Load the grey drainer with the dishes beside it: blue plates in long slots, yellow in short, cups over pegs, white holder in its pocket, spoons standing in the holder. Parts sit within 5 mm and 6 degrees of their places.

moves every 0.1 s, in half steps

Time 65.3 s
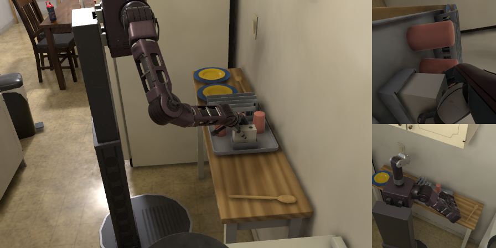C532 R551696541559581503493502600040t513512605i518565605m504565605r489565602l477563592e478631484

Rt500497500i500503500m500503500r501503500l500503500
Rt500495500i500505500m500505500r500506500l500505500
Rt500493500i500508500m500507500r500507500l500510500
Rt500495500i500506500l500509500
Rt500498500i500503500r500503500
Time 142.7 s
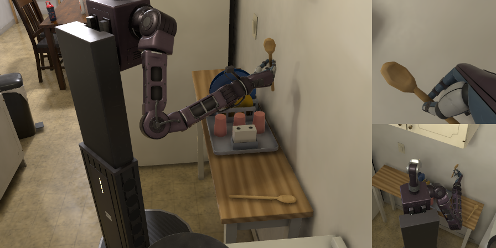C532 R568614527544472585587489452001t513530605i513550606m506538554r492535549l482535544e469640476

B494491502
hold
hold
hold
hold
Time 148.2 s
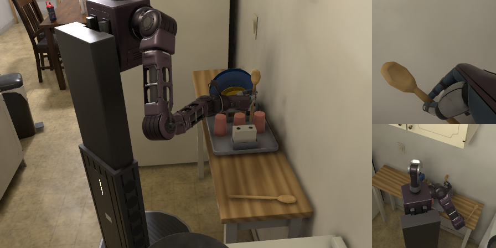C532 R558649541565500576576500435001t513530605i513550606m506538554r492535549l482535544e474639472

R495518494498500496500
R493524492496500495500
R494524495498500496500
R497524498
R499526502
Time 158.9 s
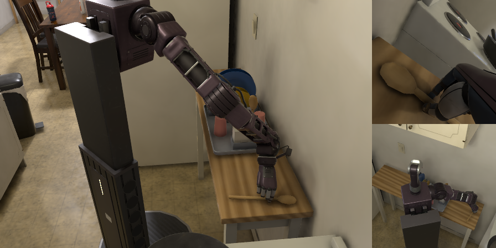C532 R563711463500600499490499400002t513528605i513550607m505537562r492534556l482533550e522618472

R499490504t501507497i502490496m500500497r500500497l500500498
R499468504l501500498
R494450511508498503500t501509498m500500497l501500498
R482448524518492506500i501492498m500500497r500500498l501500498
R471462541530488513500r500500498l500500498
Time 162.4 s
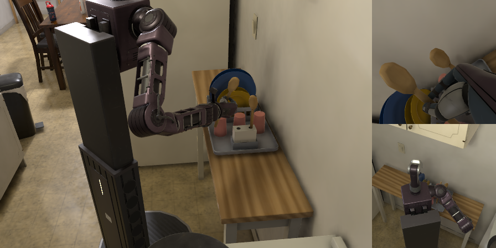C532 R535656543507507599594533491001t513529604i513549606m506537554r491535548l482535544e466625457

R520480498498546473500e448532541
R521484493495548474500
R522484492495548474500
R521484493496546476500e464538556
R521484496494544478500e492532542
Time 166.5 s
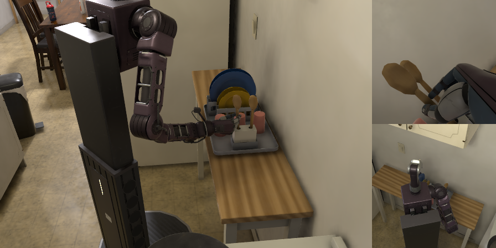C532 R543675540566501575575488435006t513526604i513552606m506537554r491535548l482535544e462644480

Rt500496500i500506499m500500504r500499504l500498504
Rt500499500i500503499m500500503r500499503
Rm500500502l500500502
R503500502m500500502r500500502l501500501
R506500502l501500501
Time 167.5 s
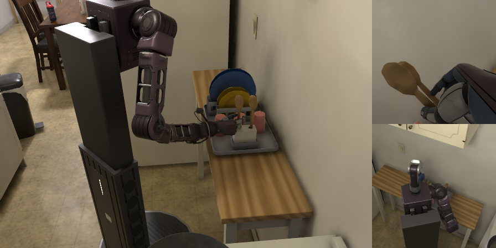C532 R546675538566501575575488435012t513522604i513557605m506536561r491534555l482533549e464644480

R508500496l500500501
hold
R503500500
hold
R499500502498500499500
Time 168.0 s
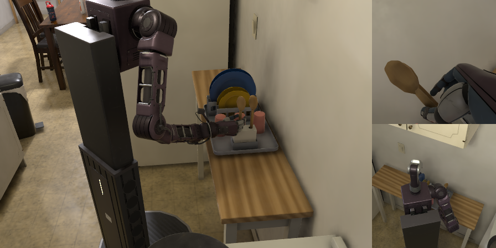C532 R547675537566501575575488435012t513522604i513557605m506537562r491534556l482533550e465643479

hold
hold
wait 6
R498500503
R492500504
R486500499
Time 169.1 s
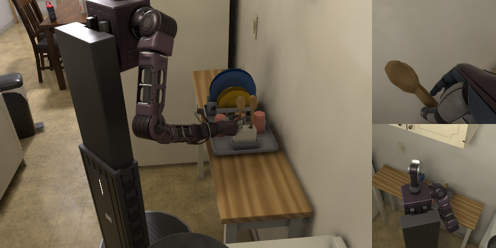C532 R546675538566501575575487435012t513522604i513557605m506537562r491534556l482533550e464643479

R475498483
R463496466t500493500i500507500
R454490452t500481500i500518500
R451482446
R449468442i500511500
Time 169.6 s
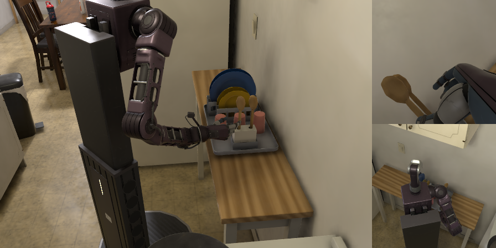C532 R536672527566501575575487435036t513506605i513573605m506537562r491534556l482533550e459637472

R447458444e471440442
R454460452
R464470465
R482484481
R491492493
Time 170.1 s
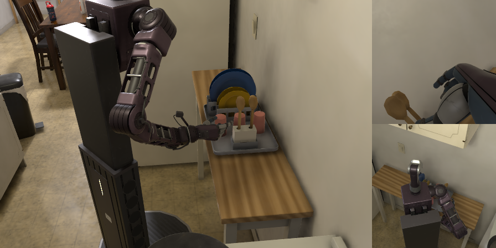C532 R527665517566501575575487435040t513503604i513575605m506537562r491534556l482533550e453625461

hold
hold
R500500503
hold
hold
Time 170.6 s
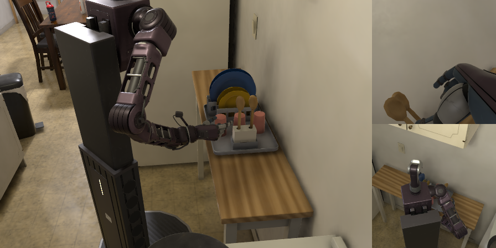C532 R527665517566501575575487435040t513503604i513575605m506537562r491534556l482533550e453625461

hold
hold
hold
hold
hold
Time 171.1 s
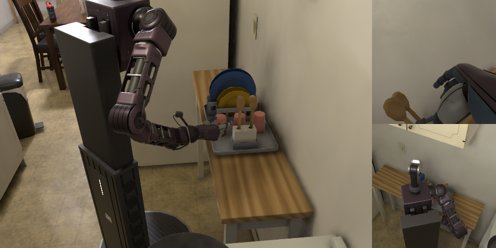C532 R527665517566501575575487435040t513503604i513575605m506537562r491534556l482533550e453625461

hold
hold
hold
hold
hold
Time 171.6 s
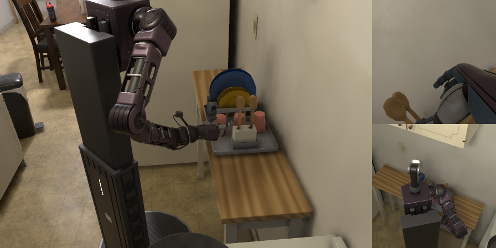C532 R527665517566501575575487435040t513503604i513575605m506537562r491534556l482533550e453625461

hold
hold
hold
hold
hold
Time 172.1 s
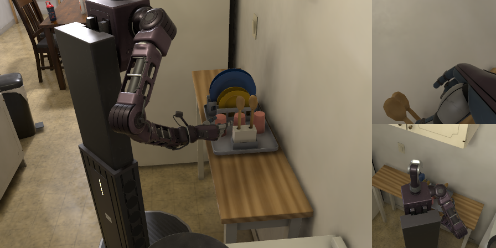C532 R527665517566501575575487435040t513503604i513575605m506537562r491534556l482533550e453625461

done
